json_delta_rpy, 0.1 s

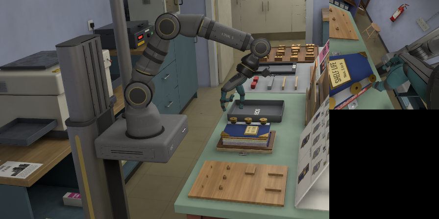R 396 -5 111, 0 -1 -100, -90 -44 0, 29, tips 13 11 105, 13 67 105, 5 36 63. Base. Camera 635 -1274 588, -34 88 -34, 94 32 -10

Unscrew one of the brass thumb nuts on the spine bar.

{"arm": {"position": {"x": 0.3, "y": 0.4, "z": -7.1}, "grip": 0.36}}
